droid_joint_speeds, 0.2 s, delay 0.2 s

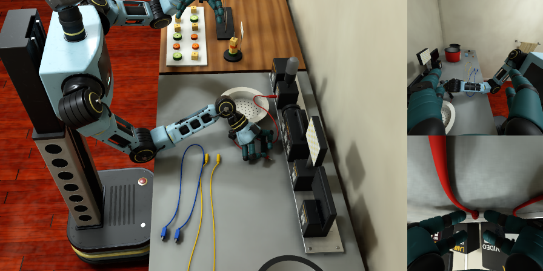R joints 24 -8 -11 87 -41 -78 -41, 624 -238 873, 59 -49 -64, 64 77 1, 24, tips 19 -20 109, 19 20 109, -19 20 109, -19 -20 109. L joints 57 28 -15 99 -61 88 -117, 431 67 1239, -18 -96 -22, -98 16 11, 112, tips 19 66 131, 19 -66 131, -19 -66 131, -19 66 131. Torso joints 673. Base. Camera 332 -1041 1981, 6 63 -77, 99 -10 0

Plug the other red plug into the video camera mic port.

[0.00, 0.00, 0.00, 0.00, 0.00, 0.00, 0.00, 0.92, 0.000, 0.019, -0.002, 0.000, -0.015, 0.000, 0.000, -0.016, -0.001, 0.000, 0.015, -0.001, 0.00, 0.00, 0.00, 0.00, 0.00, 0.00, 0.00, 0.00, 0.000, 0.000, 0.000, 0.000, 0.000, 0.000, 0.000, 0.000, 0.000, 0.000, 0.000, 0.000, 0.000, 0.000, 0.000, 0.00]
